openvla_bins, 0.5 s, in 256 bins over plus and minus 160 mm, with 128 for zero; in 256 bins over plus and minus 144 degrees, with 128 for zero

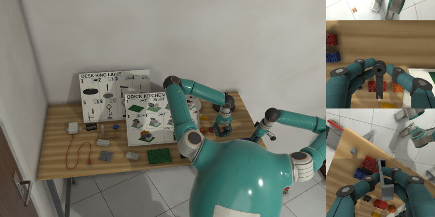R 494 182 1783, -19 64 74, -69 45 -57, 0, tips 0 -7 145, 12 8 146, -12 8 146. L 321 140 1824, -3 75 67, -99 4 -10, 18, tips 0 18 145, 12 -17 146, -12 -18 147. Base. Camera 1416, 3 -75 -67

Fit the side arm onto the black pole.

128 128 128 128 128 128 0 128 128 128 128 128 128 128 128 128 128 128 128 128 128 128 6 128 128 128 128 128 128 128 128 128 166 132 128
